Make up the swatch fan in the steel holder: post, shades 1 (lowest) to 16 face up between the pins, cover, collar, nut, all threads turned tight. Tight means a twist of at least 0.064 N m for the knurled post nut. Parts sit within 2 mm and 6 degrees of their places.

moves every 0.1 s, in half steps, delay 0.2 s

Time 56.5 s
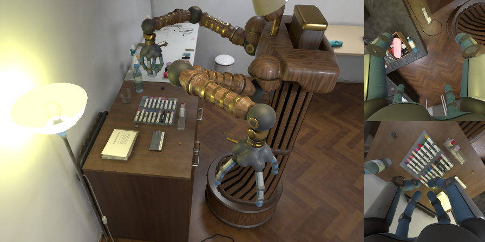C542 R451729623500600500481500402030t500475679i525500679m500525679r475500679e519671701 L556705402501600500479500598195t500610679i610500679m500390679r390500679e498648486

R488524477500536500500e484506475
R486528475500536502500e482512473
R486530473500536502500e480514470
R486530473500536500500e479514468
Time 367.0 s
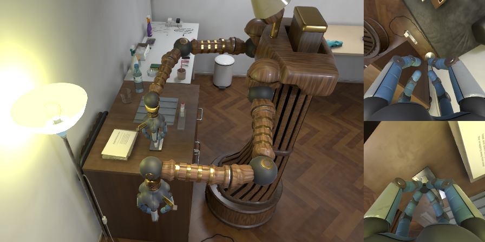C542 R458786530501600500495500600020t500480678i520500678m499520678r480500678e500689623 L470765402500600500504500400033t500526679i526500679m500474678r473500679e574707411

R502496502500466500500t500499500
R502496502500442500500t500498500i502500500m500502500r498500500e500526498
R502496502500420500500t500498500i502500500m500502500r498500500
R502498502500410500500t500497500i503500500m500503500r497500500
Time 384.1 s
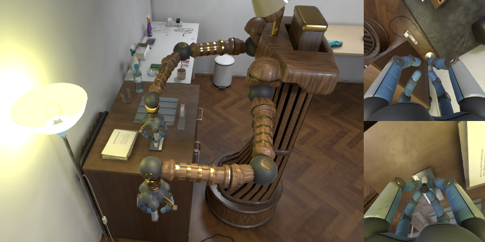C542 R458786530500600501461500592025t500478678i522500677m499522678r478500678e499696625 L470765402500600500504500400033t500526679i526500679m500474678r473500679e574707411

R502496502500406500500t500498501i502500501r498500501e501506488
R502498502500406500500i502500501m500502500
R500498502500404500500t500498500i502500501m500502501r498500501e501506488
R502500502500404500500t500499500
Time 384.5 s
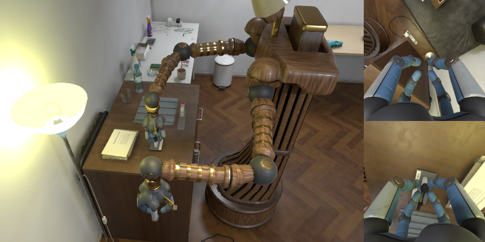C542 R458786530500600500414500551030t500475678i524500678m499525678r475500678e499697625 L470765402500600500504500400033t500526679i526500679m500474678r473500679e574707411

R502498502500406500500e501510490
R502498502500406500500
R502496502500406500500e501504488
R504498502500406498500
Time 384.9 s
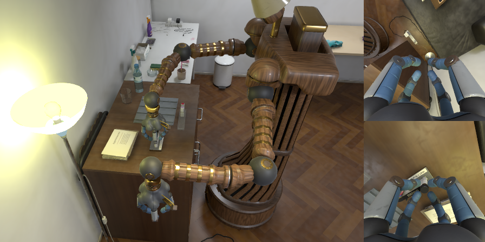C542 R458786530500600501404500471034t500473679i526500678m499527679r474500679e499698625 L470765402500600500504500400033t500526679i526500679m500474678r473500679e574707411

R504498502500406498500e501504488
R502500502500406500500 Le492496501
R502496502500406500500
R502496502500404500500
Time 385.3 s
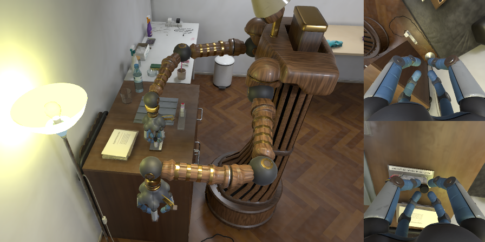C542 R458786530501600501440501420034t500473679i526500678m499527679r474500679e499698625 L470765402500600500504500400033t500526679i526500679m500474678r473500679e574708411

R504502504500404500500
R502498502498406500500e502504494
R502498502500406500500 Le494506502
R502498502500406500500e501506488
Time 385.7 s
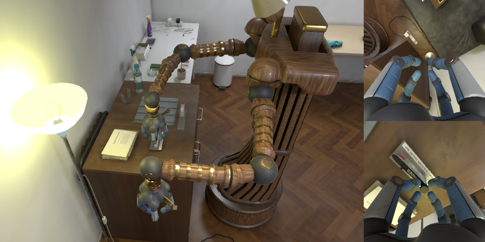C542 R458786530500600501509501400034t500473679i526500678m499527679r474500679e499700625 L470765402500600500504500400033t500526679i526500679m500474678r473500679e574706411

R504500502500406500500
R500494502498406500500e501502492
R502498502500406500500
R504498502500406500500e501504490
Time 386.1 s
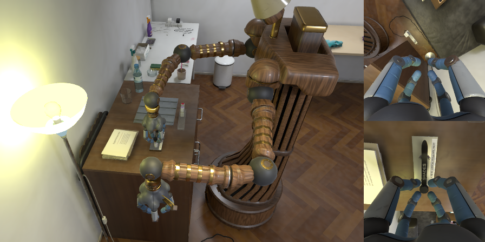C542 R458786530500600501572500431034t500473679i526500678m499527679r474500679e499700626 L470765402500600500504500400033t500526679i526500679m500474678r473500679e574708411

R504500502500404500500
R502496502500404500500e501502490
R502496502500406500500
R504498502498406500500e502506494
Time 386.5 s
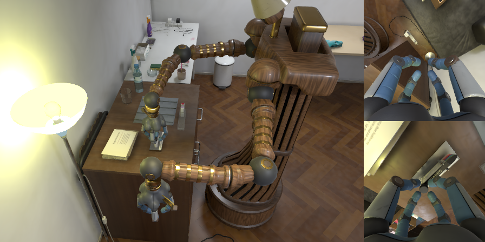C542 R458786530500600501600500497034t500473679i526500678m499527679r474500679e499701625 L470765402500600500504500400033t500526679i526500679m500474678r473500679e574708411

R502500502498424500500
R500498502500462500500
hold
hold
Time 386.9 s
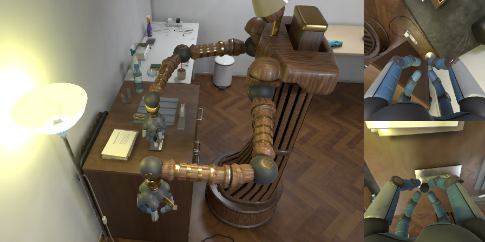C542 R458786530500600500580500560034t500473679i526500678m499527679r474500679e499701626 L470765402500600500504500400033t500526679i526500679m500474678r473500679e574706411

hold
Rt500505500i496500500m501495500r505500500
Rt500511500i490500500m501489500r510500500
Rt500503499i496500499m500496498r504500498
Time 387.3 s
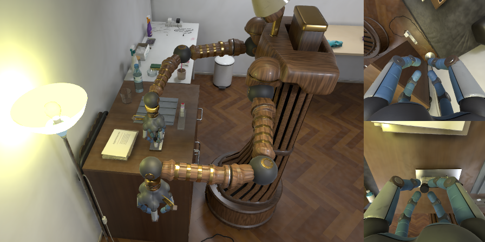C542 R458786530500600501578499563033t500474679i526500679m500527679r474500679e499701625 L470765402500600500504500400033t500526679i526500679m500474678r473500679e574706411

Rt500501500i499500500m500498500r502500500
Rt500503499i497500499m500496499r504500499
Rt500507498i492500497m500491497r509500497
Rt500509496i489500495m500488494r511500494
hold
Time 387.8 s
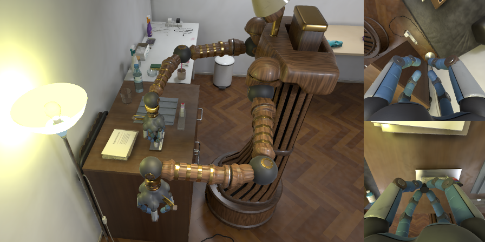C542 R458786530500600501578499563021t500480679i521500679m500521679r480500679e499701625 L470765402500600500504500400033t500526679i526500679m500474678r473500679e574706411

R504498502500506500500r510500495
R504500502500522500500m500490495
R502500502500544500500r509500496e504500494
R502498502500568500500
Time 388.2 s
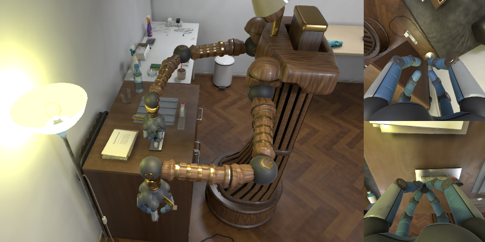C542 R458786530500600501580499560019t500481679i520500679m500519679r481500678e499701625 L470765402500600500504500400033t500526679i526500679m500474678r473500679e574706411

R502498502500586502500e501500492
R504498502500592502500
R502498502500592500500e501502490
R502498502500592500500
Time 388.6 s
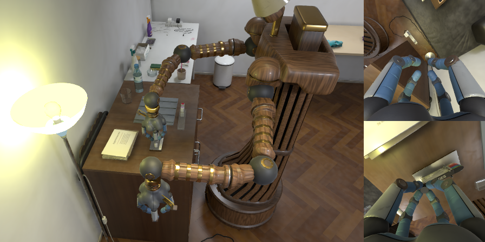C542 R458786530500600501600500509019t500481679i520500678m500519679r481500679e499701625 L470765402500600500504500400033t500526679i526500679m500474678r473500679e574707411

R502498502500592500500e503498492
R502498502500592500500
R502498502500592500500e501502488
R504500502500592500500
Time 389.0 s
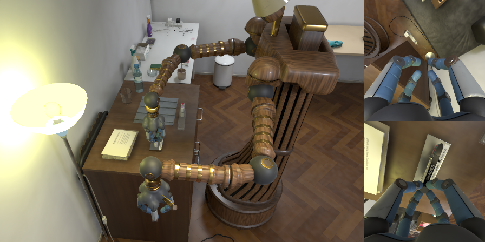C542 R458786530500600500582500442019t500481679i520500678m500519679r481500679e499700625 L470764402500600500504500400033t500526679i526500679m500474678r473500679e574706411

R504498502500592500500e501498492
R502498502500592500500
R502498502500592502500
R502498502500592500500e501502488
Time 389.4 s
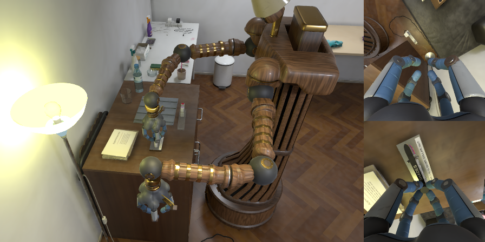C542 R458786530500600500524500403019t500481679i520500678m500519679r481500679e499699626 L470764402500600500504500400033t500526679i526500679m500474678r473500679e574707411

R502498502500592500500
R502498502500592500500e501502488
R504498502500592500500
R504498502500590500500e501500488
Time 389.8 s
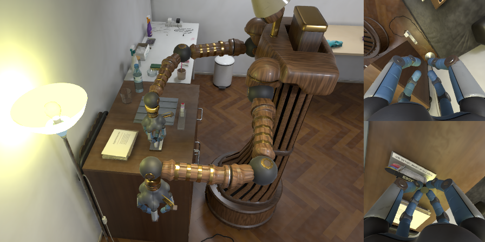C542 R458786530500600500448500415019t500481679i520500678m500519679r481500679e499699625 L470765402500600500504500400033t500526679i526500679m500474678r473500679e574707411

R504498502500578500500
R502498502500566500500
R502498502500558500500e501502488
R502498502500556500500
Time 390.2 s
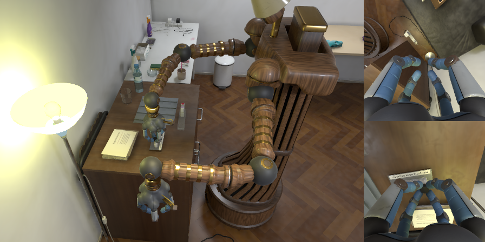C542 R458786530500600501411501454019t500481679i520500678m500519679r481500679e499699625 L470765402500600500504500400033t500526679i526500679m500474678r473500679e574707411

R504496502500556502500
R502498502500556502500e501496490
R502498502500556500500i491502495m497490495
R502498502500556500500
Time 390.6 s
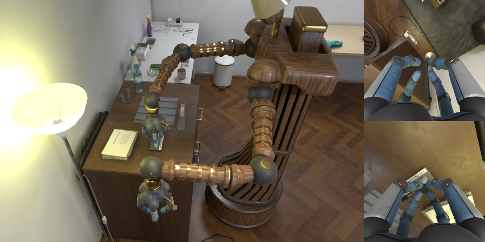C542 R458786530500600501400500496019t500481679i520499678m502520679r481501679e499698625 L470765402500600500504500400033t500526679i526500679m500474678r473500679e574707411

R502498502498538500500
Ri490504496m495490495r509496496
hold
R502498502500502500500i490506495m493489495r508494496
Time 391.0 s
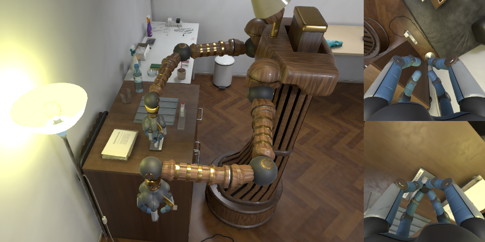C542 R458786530500600500404500529019t500481679i520498678m503520679r481503679e499698625 L470765402500600500504500400033t500526679i526500679m500474678r473500679e574707411

hold
hold
Rm493489494r509493495
hold
Rt501507496i490507494m492489494
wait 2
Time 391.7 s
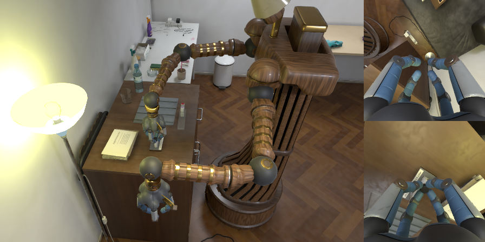C542 R458786530501600500404500529020t500481679i520498679m502520679r481501679e499698625 L470765402500600500504500400033t500526679i526500679m500474678r473500679e574707411

R502498502500524502500
R502498502500544502500
R502498502500552500500
R504498502500554500500e501498490
R502496502500552500500i491503496m496490495
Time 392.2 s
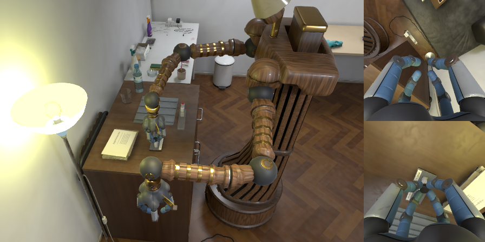C542 R458786530500600501412500548019t500481679i520501678m500520679r481499679e499698625 L470765402500600500504500400033t500526679i526500679m500474678r473500679e574707411

R502496502500548500500
R502496502500530500500
hold
hold
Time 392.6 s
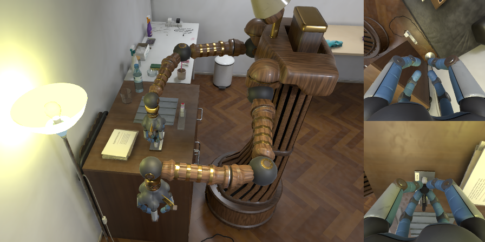C542 R458787530501600501435500576019t500481679i520501678m500520679r481500679e499698625 L470765402500600500504500400033t500526679i526500679m500474678r473500679e574707411

hold
hold
R504494502
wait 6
Rt501505498i493503497m496492497r507497497
Rt500502499i498501499m498497499r502499499
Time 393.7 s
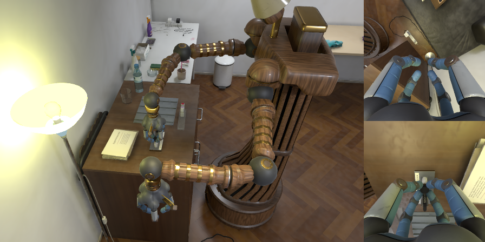C542 R458786530500600501436500577020t500481679i520500679m501520679r480500679e499698625 L470765402500600500504500400033t500526679i526500679m500474678r473500679e574707411

Rt500499500i501500500m500501500r499500500
Ri501500500
Rt500498499i502500499m500502499r499499499
Rt500498499i502500499m500502499r498499499
Rt500494500i506500500m499505500r494500500
Rt500492500i508500500m499507500r492500500
Ri506500500
Rt500497500i503500501
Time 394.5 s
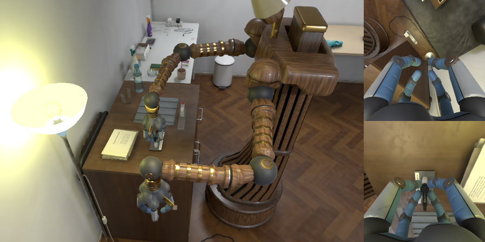C542 R458786530501600501436500577028t500477678i524500678m501524679r477500678e499698625 L470765402500600500504500400033t500526679i526500679m500474678r473500679e574707411

R502496504t500497500i503500501m500504500r496500500
R502486504t500492500i508500500m500508500r492500500
R502474502t500490500i510500500m500510500r490500500
R504460502e501480492
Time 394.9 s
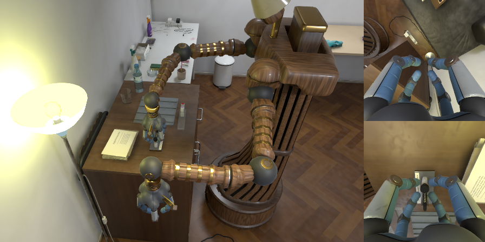C542 R458786530501600501436500577040t500470678i530500679m500530679r470500678e499698625 L470765402500600500504500400033t500526679i526500679m500474678r473500679e574707411

R504448502e501472492
R502428502e504464496
R502414502e503460492
R502410502500502500500e506458494
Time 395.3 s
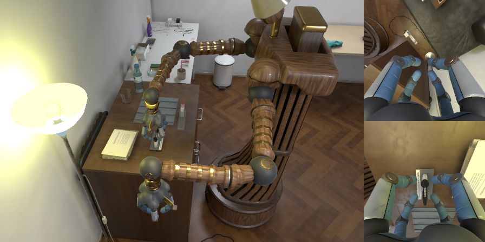C542 R458778530500600501436500577059t500460678i539500679m500539679r461500678e499693626 L470765402500600500504500400033t500526679i526500679m500474678r473500679e574707411

R502414502e505462492
R504436502500500500500e505474490
R502456502e505480490
R502478502
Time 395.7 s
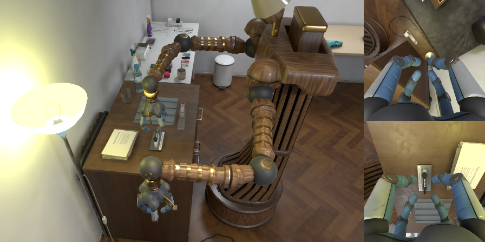C542 R458759530500600500437500578060t500460678i540500679m500540679r460500678e500683627 L470765402500600500504500400033t500526679i526500679m500474678r473500679e574707411

R502490502
hold
hold
hold
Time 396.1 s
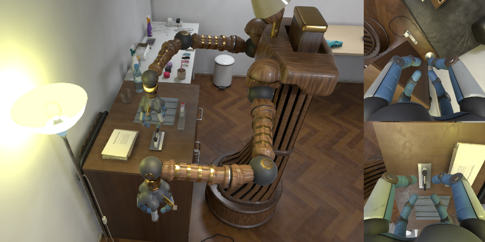C542 R458754530500600500437500577060t500460678i540500679m500540679r460500678e500679626 L470765402500600500504500400033t500526679i526500679m500474678r473500679e574707411

hold
R502500502
hold
hold
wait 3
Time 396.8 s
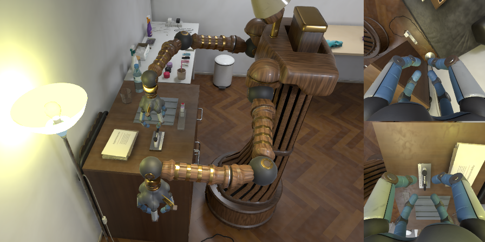C542 R458754530500600501437500577060t500460678i540500679m500540679r460500678e500680626 L470765402500600500504500400033t500526679i526500679m500474678r473500679e574707411

hold
hold
hold
hold
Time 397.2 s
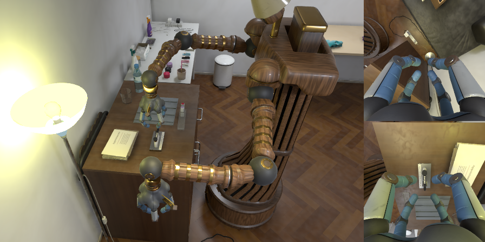C542 R458754530500600501437500577060t500460678i540500679m500540679r460500678e500680626 L470765402500600500504500400033t500526679i526500679m500474678r473500679e574707411

hold
hold
hold
hold
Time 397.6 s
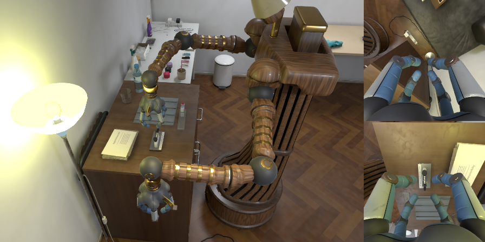C542 R458754530500600501437500577060t500460678i540500679m500540679r460500678e500680626 L470765402500600500504500400033t500526679i526500679m500474678r473500679e574707411

done
